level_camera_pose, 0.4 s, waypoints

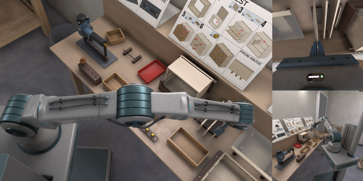R 427 848 394, 33 86 38, -70 -5 72, 3. Base. Camera 1030, 3 86 51, 100 -4 0
R607712348533586538430495572003 B500500500

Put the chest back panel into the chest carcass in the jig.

R602681347536591519465494594000
